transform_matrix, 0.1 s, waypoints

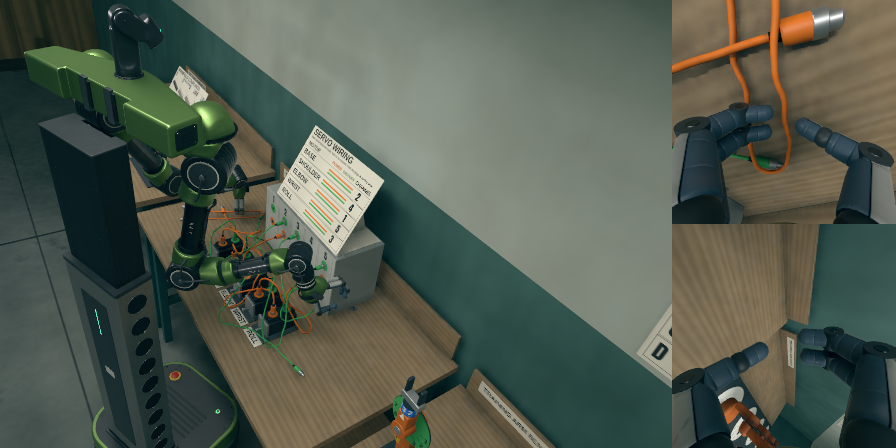R 319 -532 235, 66 -50 -57, 57 -17 81, 30, tips 0 -24 129, 12 22 130, -12 23 130. L 662 242 19, 4 -5 -100, 77 64 0, 22, tips 0 20 130, 12 -19 130, -12 -19 131. Base. Camera -678 -1086 1359, 69 42 -59, 59 -80 11
right matrix: 0.499 0.567 0.655 0.319 0.850 -0.171 -0.499 -0.532 -0.171 0.806 -0.567 0.235; gripper: 0.030; thumb: 0.000 -0.024 0.129; index: 0.012 0.022 0.130; middle: -0.012 0.023 0.130
left matrix: -0.641 0.767 0.044 0.662 0.765 0.642 -0.048 0.242 -0.065 0.002 -0.998 0.019; gripper: 0.022; thumb: 0.000 0.020 0.130; index: 0.012 -0.019 0.130; middle: -0.012 -0.019 0.131
base: 0.000 0.000 0.000

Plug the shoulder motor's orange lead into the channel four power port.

right matrix: 0.490 0.570 0.659 0.318 0.854 -0.165 -0.493 -0.533 -0.172 0.805 -0.568 0.235; gripper: 0.031; index: 0.012 0.023 0.130
left matrix: -0.638 0.768 0.045 0.661 0.767 0.640 -0.049 0.241 -0.066 0.003 -0.998 0.001; index: 0.012 -0.019 0.131
base: -0.001 0.000 0.000
